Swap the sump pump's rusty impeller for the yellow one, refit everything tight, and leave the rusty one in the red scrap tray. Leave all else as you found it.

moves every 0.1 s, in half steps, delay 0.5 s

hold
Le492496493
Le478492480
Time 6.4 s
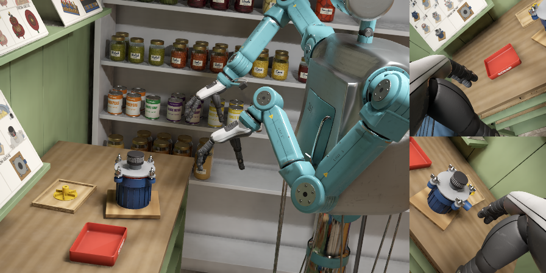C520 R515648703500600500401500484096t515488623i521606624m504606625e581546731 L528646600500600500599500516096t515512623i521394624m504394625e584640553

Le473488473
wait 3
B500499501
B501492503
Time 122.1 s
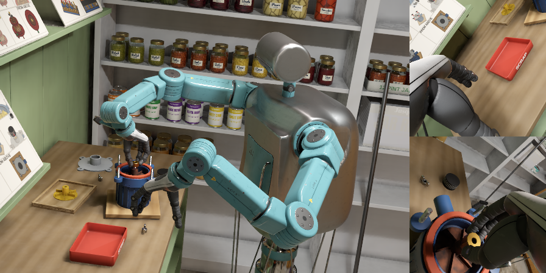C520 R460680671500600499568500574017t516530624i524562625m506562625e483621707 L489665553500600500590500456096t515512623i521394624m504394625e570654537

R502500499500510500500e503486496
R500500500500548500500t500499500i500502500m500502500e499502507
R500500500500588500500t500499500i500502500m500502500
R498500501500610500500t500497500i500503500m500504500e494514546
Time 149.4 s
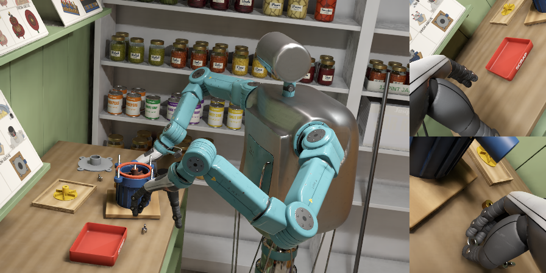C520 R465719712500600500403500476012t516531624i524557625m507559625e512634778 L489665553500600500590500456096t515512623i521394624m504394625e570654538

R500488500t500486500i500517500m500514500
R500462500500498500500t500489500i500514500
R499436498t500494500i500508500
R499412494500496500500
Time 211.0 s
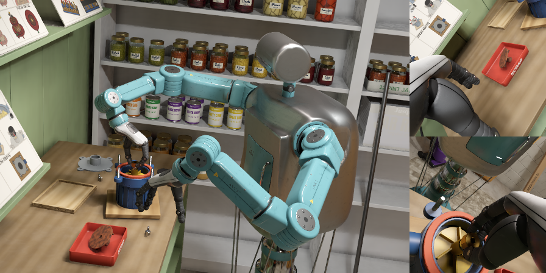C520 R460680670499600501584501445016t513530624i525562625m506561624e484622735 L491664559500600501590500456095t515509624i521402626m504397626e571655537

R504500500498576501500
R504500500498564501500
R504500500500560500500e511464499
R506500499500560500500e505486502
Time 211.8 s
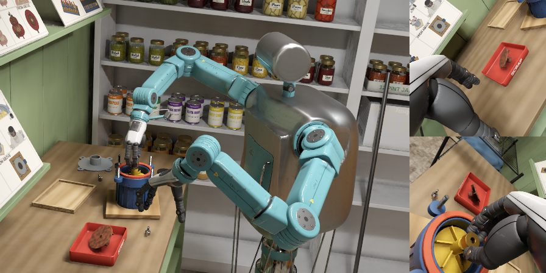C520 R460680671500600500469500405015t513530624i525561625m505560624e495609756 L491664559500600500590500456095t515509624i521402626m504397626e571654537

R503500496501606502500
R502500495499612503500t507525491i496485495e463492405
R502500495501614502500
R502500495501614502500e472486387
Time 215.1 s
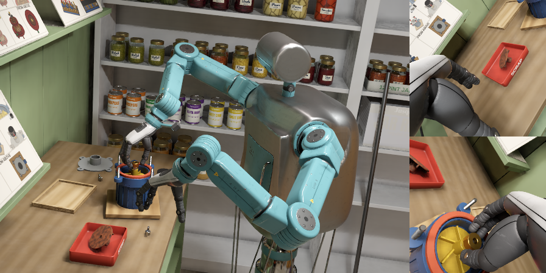C520 R461680671500600501420500440029t515525624i523568625m506569625e494608754 L491664559500600501590500456095t515509624i521402626m504397626e571655537

R500500500500430500500
R499500498500420500500
R499500498500410500500
R500500500500402500500e467530440
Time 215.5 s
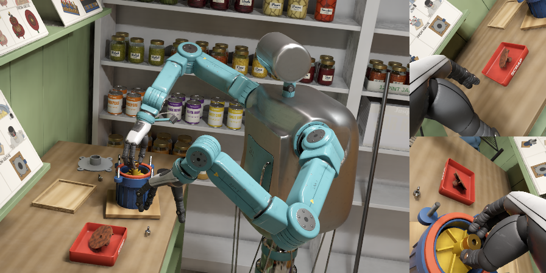C520 R461680670500600500453500412029t515525624i523568625m506569625e495608756 L491664559500600501590500456095t515509624i521402626m504397626e571655537

R502500499500394500500
R501500497500388500500e465516401
R499502498500386500500
R500500500501384502500e479504387
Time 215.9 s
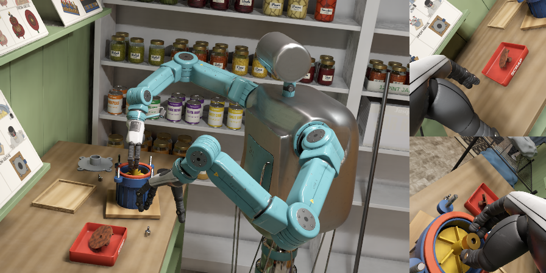C520 R460680671500600501511501401029t515525624i523568625m506569625e491619752 L491664559500600500590500456095t515509624i521402626m504397626e571654537

R500502500501386502500
R500500500504386503500e497498401
R500500500504386503500
R498500501504386503500e507486434
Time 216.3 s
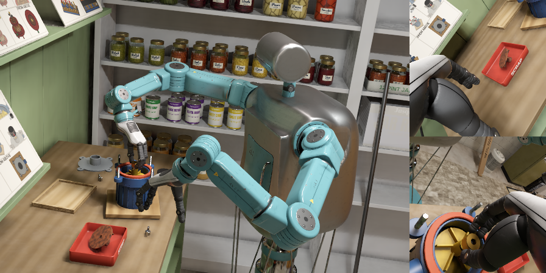C520 R461680670500600499578500437029t515525624i523568625m506569625e484624733 L491664559500600500590500456095t515509624i521402626m504397626e571654537

R498500501502386504500e508470453
R498498501502414504500e506468472
R498498501504460503500
R498500501501490502500
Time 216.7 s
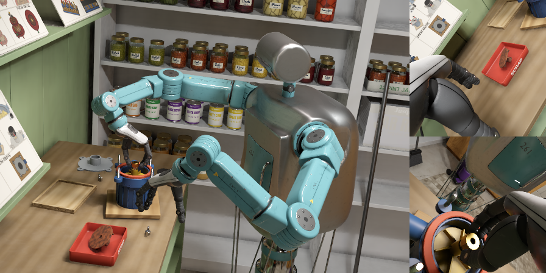C520 R461680670501600499599500515029t515525624i523568625m506569625e482624713 L491664559500600500590500456095t515509624i521402626m504397626e571655537

R498502501
hold
Rt500504500i500496500m500495500
hold
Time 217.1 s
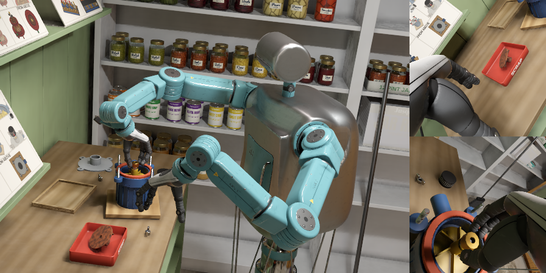C520 R461680670500600499567500574029t515525624i523568625m506569625e483619707 L491664559500600500590500456095t515509624i521402626m504397626e571654537

Rt500504500i500496500m500495500
Rt500501500i500496500m500495500
Rt500499500i500498500m500495500
Rt500501500i500499500m500499500
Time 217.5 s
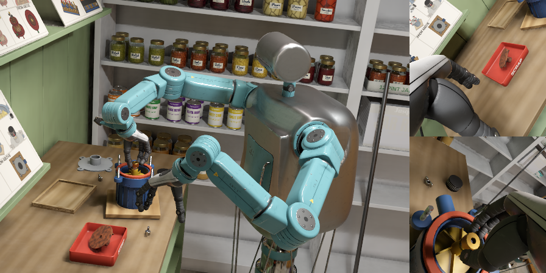C520 R461680670500600500566500575028t515525624i523568625m506569625e483619707 L491664559500600500590500456095t515509624i521402626m504397626e571655537

R500500500500528500500t501512497i499496499m500496498
R499500498500570500500t502522493i499491497m499492496e497510513
R498502501500598500500t502523492i499490496m499490495
R498500501500608500500t502522492i499489496m499489495e496506549
R501500502499610498500t503524492i498488496m500488495
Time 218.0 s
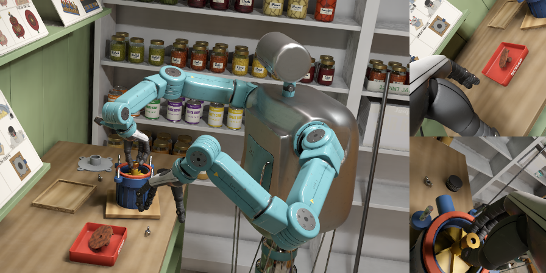C520 R461680671500600500566500575021t515527624i524564626m506563626e483619707 L491664559500600500590500456095t515509624i521402626m504397626e571654537

R501500502499610498500t503525491
R501500502499608498500t504525491e504496597
R501500502500608500500
R503498501500610500500e523482607
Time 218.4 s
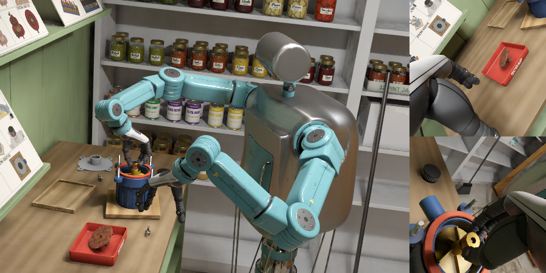C520 R460681670499600500595501532017t515530624i524563625m506562625e482621713 L491664559500600501590500456095t515509624i521402626m504397626e571654537

R503498501498610501500
R503500501498608501500e535474592
R502500499498608501500
R502498499498598501500e535452552
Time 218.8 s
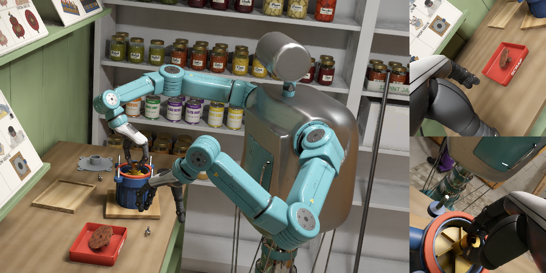C520 R460681670500600500589500454017t514530624i524562625m507562625e483621732 L491665559500600501590500456095t515509624i521402626m504397626e571655537

R502498499498580501500
R502500499497570499500t506525491
R501500497498564501500e518426482
R502498499500556500500
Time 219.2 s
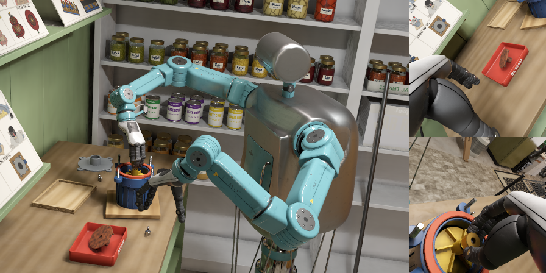C520 R460681671500600501528501404017t514530624i524562625m507562625e491615751 L491664560500600501590500456095t515509624i521402626m504397626e571655537

R504498498500552500500e510452475
R504500498499550498500e501496497
R504500498500554500500e492526511
R504500498502574499500e479554508
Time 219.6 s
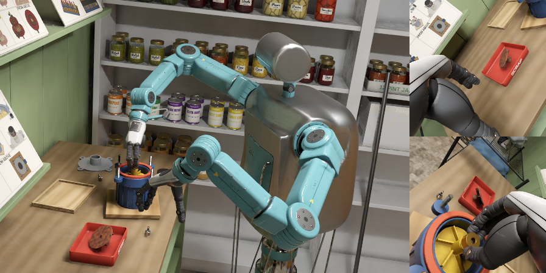C520 R460681671500600500470500405017t514530624i524562625m507562625e496602752 L491664560500600500590500456095t515509624i521402626m504397626e571655537

R501498497500596500500e469556484
R501498497499608503500
R501498497501610502500
R501498497500610500500e473488397
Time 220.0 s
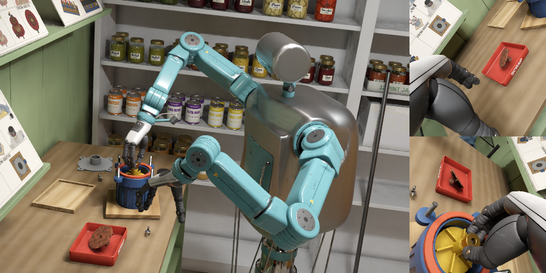C520 R461681671501600500437500423016t515530624i524561625m507562625e496599751 L491664559500600500590500456095t515509624i521402626m504397626e571655537

R499498498500610500500
R499498498503610501500
R499498498503610501500e489506403
R500498500502612499500t508525491m499487494e495506415
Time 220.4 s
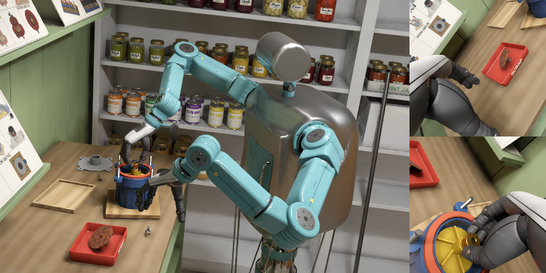C520 R461681671500600500402500481016t515531624i524562625m507562625e490606742 L491664560500600500590500456095t515509624i521402626m504397626e571654537

R502498499502604499500
R503498501502566499500
R503498501
Rt512524491m499485493
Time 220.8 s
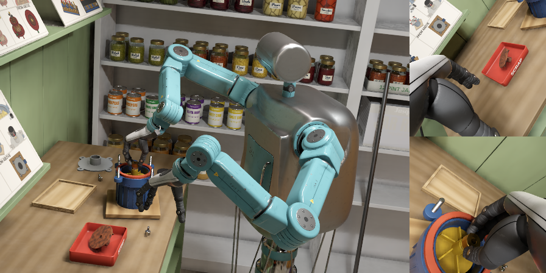C520 R461681671500600499418501557016t513531624i524561625m507563625e485605722 L491664559500600500590500456095t515509624i521402626m504397626e571654537

hold
Rt509518494i497492497m499488495
Rt503506499i499497500m500496499
Rt500499500i500501500m501501500
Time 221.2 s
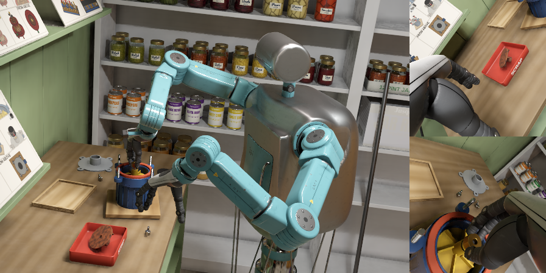C520 R460681670500600499463501593016t511531624i525560625m506564626e485608712 L491665559500600500590500456095t515509624i521402626m504397626e571655537

Rt500499500i500501500m501501500
R503500501500498500500t500499500i500501499m500502500
Rt500498500i500501500m500503500
R500500500500498500500t501495500i500505500m500506500
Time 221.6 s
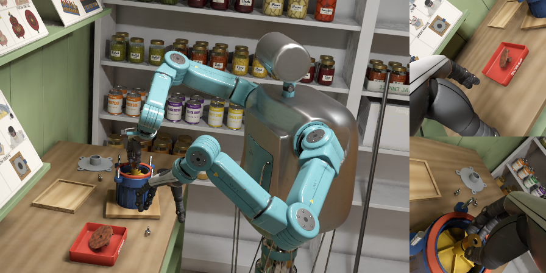C520 R460681670500600499463500593016t512531624i525560625m506563625e485608712 L491664559500600500590500456095t515509624i521402626m504397626e571655537

Rt502489500i500512500m500510500
R500498500500498500500t503485501i499517500m500514500
R500494500t502483500i499518500m500516499
R500488500t502488500
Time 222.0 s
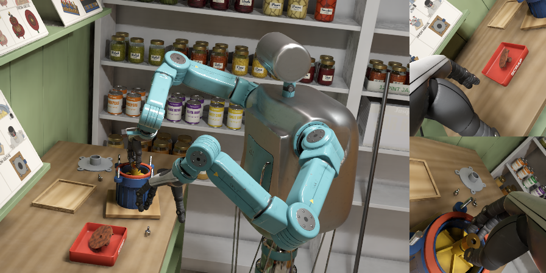C520 R461681671500600500463500593021t511529624i525564625m506565626e485608713 L491664559500600500590500456095t515509624i521402626m504397626e571655537

R499470503500496500500
R493454513500492500500m500502500e509468518
R474460542500478500500
R453480575500466500500
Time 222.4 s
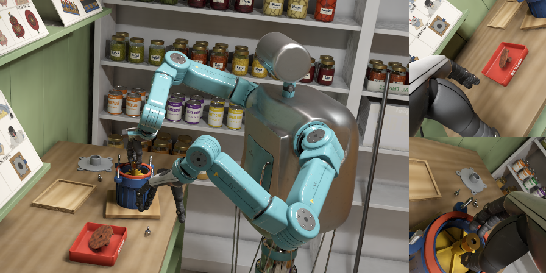C520 R461680671500600500462500593040t513519624i525574625m506575626e485608713 L491664559500600500590500456095t515509624i521402626m504397626e571655537

R442496594502458499500
R439504596502456499500
R442508594500456500500e526508608
R442512594498456501500e531524610
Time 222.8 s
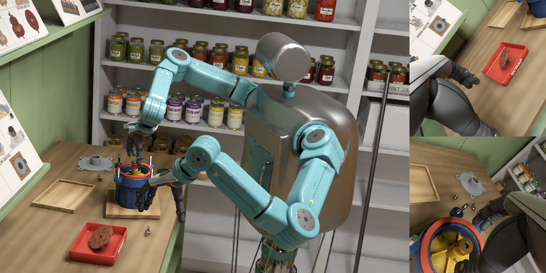C520 R459673672500600499458500591064t515508624i524586625m507586625e486602718 L491664559500600501590500456095t515509624i521402626m504397626e571654537

R442518594501456502500e534542606
R441524595501456502500e539548599
R442528593500456500500e541558589
R443532592500456500500e543550575
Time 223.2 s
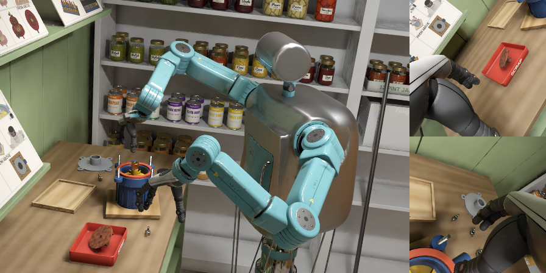C520 R448673692500600500432500573064t515507624i524586625m507587625e490603741 L491664559500600501590500456095t515509624i521402626m504397626e571655537

R445542591501456502500
R445548586499456503500
R446556584498456501500
R449560580500456500500
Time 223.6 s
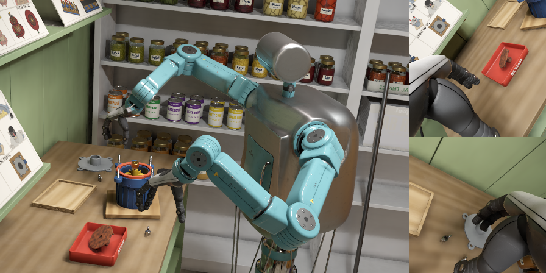C520 R435677712500600500412500548064t515507624i524586625m507587625e498613762 L491664559500600501590500456095t515509624i521402626m504397626e571654537

R453566575500456500500
R456570567498458501500
R463564555499464503500
R470554542499472503500
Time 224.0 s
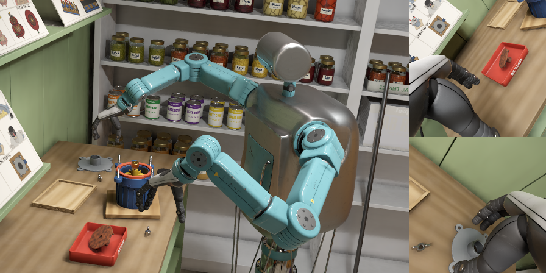C520 R424686731500600500401500517064t515507624i524586625m507587625e505621772 L491664559500600501590500456095t515509624i521402626m504397626e571654537

R483532524499484503500
R493514508
R497502499501498502500
hold
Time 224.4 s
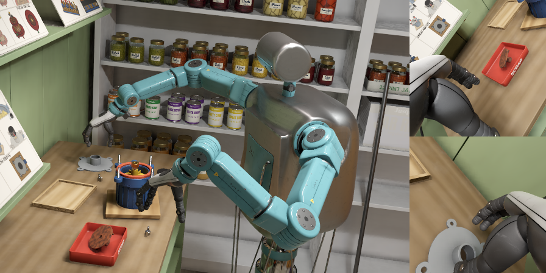C520 R415700747501600500401501486064t515507624i524586625m507587625e503628770 L491664559500600500590500456095t515509624i521402626m504397626e571654537

R500500500
hold
hold
hold
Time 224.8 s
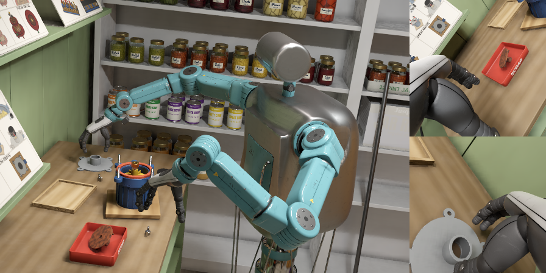C520 R412705751500600499403500476064t515507624i524586625m507587625e501631768 L491664559500600500590500456095t515509624i521402626m504397626e571654537

R502502499
hold
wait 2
R500520500t500506500i500495500m500495500
R500542500
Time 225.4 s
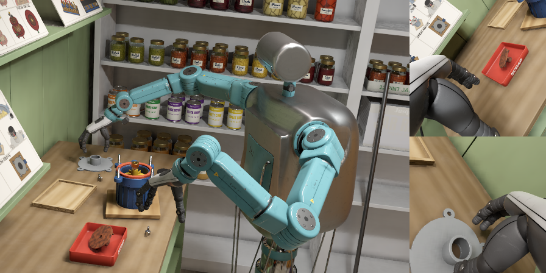C520 R412705751500600500403500475064t515507624i524586625m507587625e501631768 L491664559500600500590500456095t515509624i521402626m504397626e571654537

R500550500i500495500m500495500
R500542500t500505500i500495500m500495500
R502524499i500495500m500495500
Rt500504500i500495500m500495500
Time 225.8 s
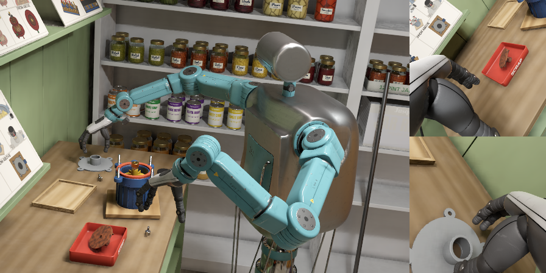C520 R412707751500600500403500475062t515508624i524585625m507586625e501632768 L491664559500600500590500456095t515509624i521402626m504397626e571654537

Rt500504500i500495500m500495500
Rt500504500i500495500m500495500
Rt500504500i500495500m500495500
Rt500499500i500495500m500495500
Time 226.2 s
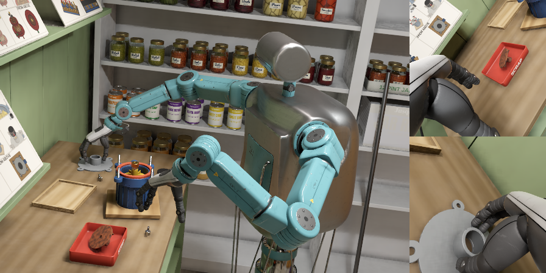C520 R412716751500600500403500475049t515515624i524579625m506579625e500636766 L491664559500600500590500456095t515509624i521402626m504397626e571654537

Rt500501500i499500500m500499500
Rt501513498i499495499m500495498
Rt502526494i498490498m500491497
Rt503534490i498485496m499486495
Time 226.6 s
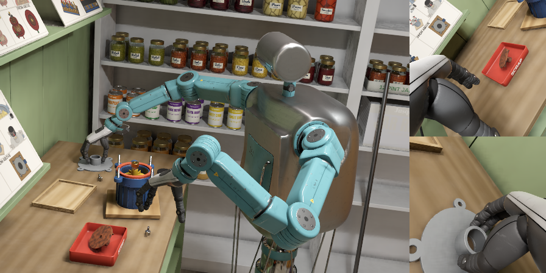C520 R413716751500600500403500475041t515518624i524573625m506574625e500636766 L491664559500600500590500456095t515509624i521402626m504397626e571654537

Rt503531490
Rt503532490i498482496m499484495
hold
Ri499482495
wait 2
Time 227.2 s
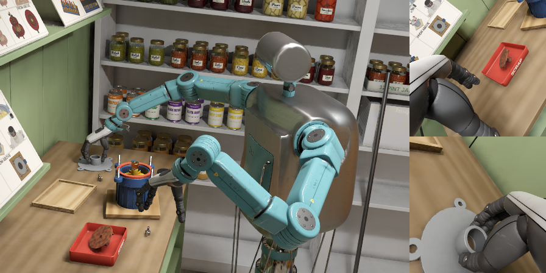C520 R413716751500600500403500475036t515521624i523572625m506572625e500636766 L491664559500600500590500456095t515509624i521402626m504397626e571654537

R500494500
R500484500
R499454498
R504426494
R512406483
R518400473
R526402458
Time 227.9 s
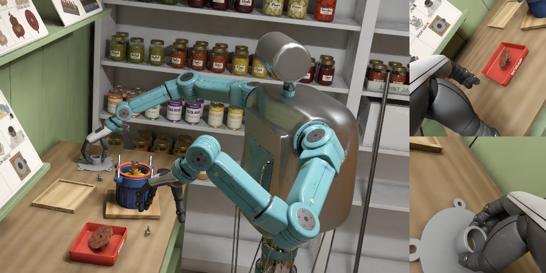C520 R412715751500600500403500475035t515521624i525571625m506571625e500636766 L491664559500600500590500456095t515509624i521402626m504397626e571654537

R533412445499500498500e522464520
R541422434
R547432425
R551442420
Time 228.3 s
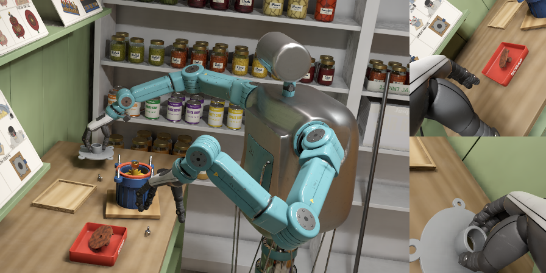C520 R414697748499600500403499475035t515521624i525571625m506571625e505628772 L491664559500600500590500456095t515509624i521402626m504397626e571654537

R552452417
R552460413
R555466409e488480486
R557470408e483474480
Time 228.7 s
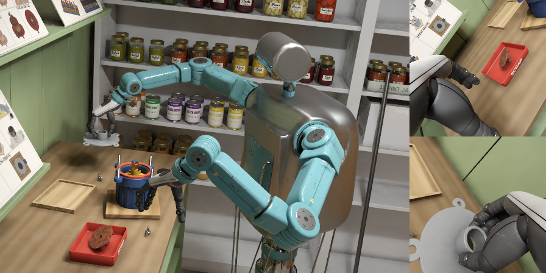C520 R423680734500600500403500476035t515521624i525571625m506571625e509622775 L491664559500600501590500456095t515509624i521402626m504397626e571654537

R558476410e478476475
R558480410e471478465
R557484408e468474458
R558486407e466470450
